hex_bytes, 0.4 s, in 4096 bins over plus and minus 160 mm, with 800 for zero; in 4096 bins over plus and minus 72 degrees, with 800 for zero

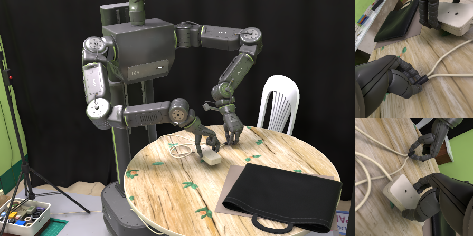R 78 763 1330, 10 94 -33, 89 6 45, 41, tips 13 12 105, 20 66 105, 5 65 105, -9 36 47, -18 35 43. L 176 787 1456, -4 99 10, -44 -10 89, 8, tips 13 -28 104, 21 -48 105, 4 -49 105, -9 -36 47, -18 -35 43. Camera 1530, -2 42 91, 100 4 0

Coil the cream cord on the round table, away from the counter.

7E17B68CD840830892AD7800800800800800800800800800800800800800800800800800800800800800FFF800800800800800800800800800800800800800800800
